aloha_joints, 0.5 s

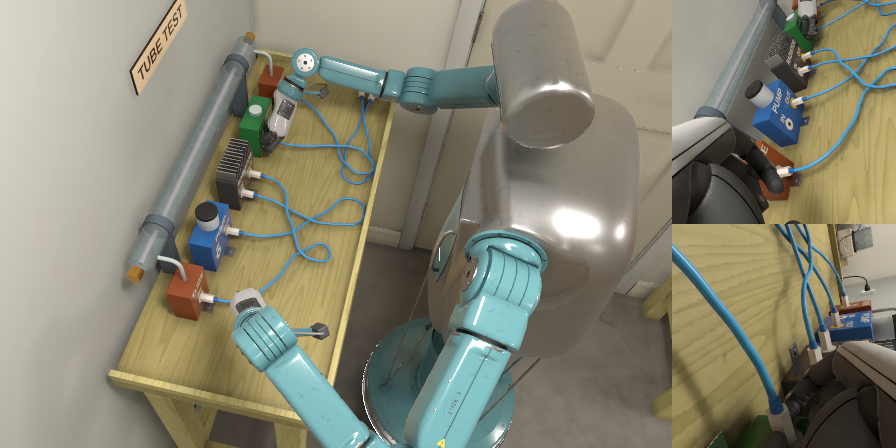R joints 51 22 -24 61 73 -74 -108, 621 -194 32, 52 12 -85, -22 98 0, 2, tips 20 34 106, 20 58 108, 6 45 63. L joints 19 67 4 118 88 -80 -18, 414 342 177, 0 0 -100, -69 72 0, 15, tips 17 -26 107, 17 -69 107, 6 -43 74. Torso joints 329. Base. Camera 195 726 1108, 14 -56 -81, -95 -31 5
[0.324, 1.163, 0.072, 2.059, 1.543, -1.394, -0.314, 0.16, 0.017, -0.026, 0.107, 0.017, -0.069, 0.107, 0.006, -0.043, 0.074, 0.893, 0.386, -0.418, 1.072, 1.283, -1.295, -1.879, 0.02, 0.020, 0.034, 0.106, 0.020, 0.058, 0.108, 0.006, 0.045, 0.063, 0.329, 0.000, 0.000, 0.000]

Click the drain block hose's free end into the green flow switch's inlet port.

[0.322, 1.163, 0.074, 2.060, 1.543, -1.394, -0.314, 0.16, 0.017, -0.025, 0.107, 0.017, -0.068, 0.107, 0.006, -0.044, 0.074, 0.877, 0.394, -0.414, 1.099, 1.285, -1.293, -1.873, 0.00, 0.019, 0.048, 0.099, 0.021, 0.043, 0.099, 0.006, 0.045, 0.063, 0.329, 0.000, 0.000, 0.000]
